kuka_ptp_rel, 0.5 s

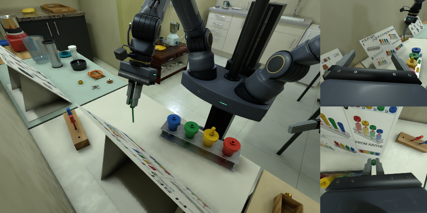R joints -8 36 8 88 -35 42 18, 589 -111 1010, 38 10 -92, 27 -96 1, 11. L joints 51 16 -2 120 83 76 8, 435 340 1078, 82 -57 -7, -56 -75 -35, 110. Torso joints 533. Base. Camera 830 218 1329, -58 -50 -64, -68 73 5

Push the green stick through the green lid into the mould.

R: PTP_REL {A1 -6.40, A2 -4.03, A3 6.25, A4 11.12, A5 -0.22, A6 -1.68, A7 -4.22}
R: GRIP(0.0)
